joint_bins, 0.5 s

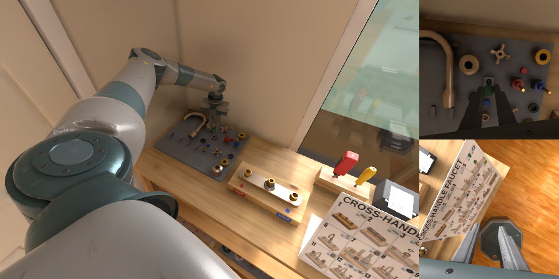R joints 103 58 -95 130 -81 90 -54, 463 -275 407, 0 0 -100, -82 -58 0, 40. L joints 75 56 -109 63 -83 58 -143, 619 575 92, -1 0 -100, 50 -87 -1, 21. Torso joints 871. Base. Head 47 48. Camera 110 59 814, 45 49 -75, 73 -68 0

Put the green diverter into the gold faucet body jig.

128 128 128 128 127 128 128 79 135 130 120 150 120 126 151 24 129 128 128 128 128 128
